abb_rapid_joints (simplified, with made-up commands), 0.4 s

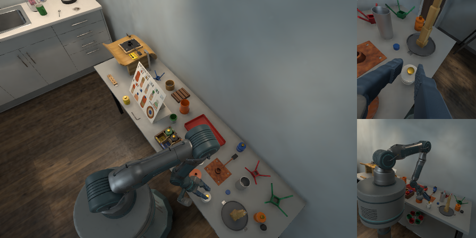R joints 34 70 131 -143 63 17, 314 -350 936, 13 -73 -67, -99 -17 -1, 33. Torso joints 438. Base. Camera 68 -293 2090, 45 27 -85, 55 -84 2
MoveAbsJ [34.0,69.6,130.7,-143.4,63.3,16.9], v10, fine, tool0;
g_MoveTo 32.6;
Set_torso [438.3];
Set_base [0.0,0.0,0.0];

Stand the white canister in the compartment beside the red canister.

MoveAbsJ [36.8,73.3,125.7,-145.3,62.8,15.2], v100, fine, tool0;
Set_base [-0.1,-0.1,0.0];
